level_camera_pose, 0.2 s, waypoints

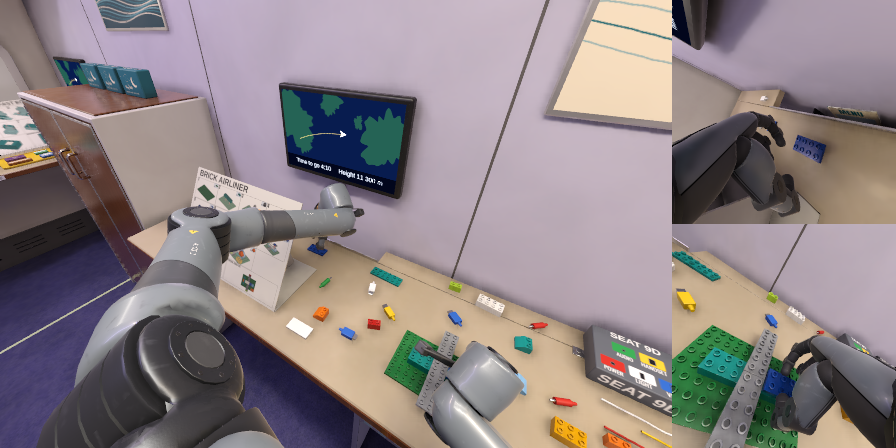R 259 581 276, -3 100 2, 70 1 71, 14, tips 17 25 108, 26 66 110, 6 45 63, -14 43 57. L -71 555 686, -20 97 -17, 46 -6 -89, 25, tips 17 -18 107, 27 -75 109, 6 -44 75, -13 -41 67. Base. Head 45 35. Camera 1394, 0 57 82, 100 0 0
R565645319497600502570501571014t500500500i500500500m500500500r500500500 L482639421480597483546494411025t500500500i500500500m500500500r500500500 B500500500 E500500

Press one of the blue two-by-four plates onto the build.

R565646320497600502570501571000t500504498i500494497r500499500 L482639421480596483545494411025t500501500
